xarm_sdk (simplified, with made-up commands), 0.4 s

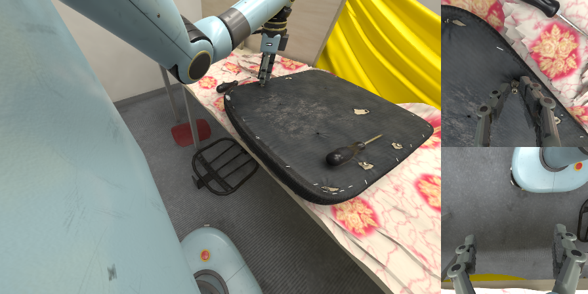R 217 -242 743, 0 0 -100, 0 100 0, 104. L 546 424 833, 1 -1 -100, 83 56 0, 17. Camera 116 63 1104, 34 52 -78, 83 -55 0
right.set_servo_cartesian([217.1, -241.5, 743.5, -180.0, 0.2, 180.0])
right.set_gripper_position(850)
left.set_servo_cartesian([545.6, 423.9, 832.6, 179.8, 0.6, 124.1])
left.set_gripper_position(136)

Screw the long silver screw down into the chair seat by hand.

left.set_servo_cartesian([546.2, 424.3, 832.0, 180.2, 0.4, 179.9])
